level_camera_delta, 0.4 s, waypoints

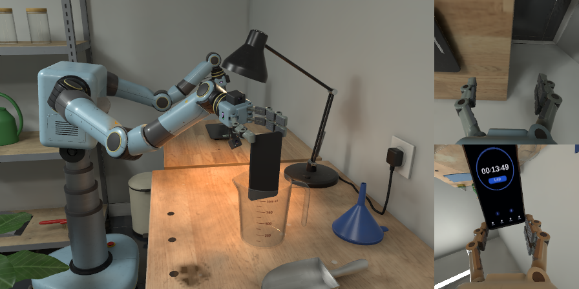R 106 226 736, 52 15 -84, 85 -13 51, 69. L 48 410 1822, 29 96 4, -14 0 99, 104. Camera 1361, 0 33 95, 100 0 0

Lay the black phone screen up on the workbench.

R500493499500497500488 L500500500
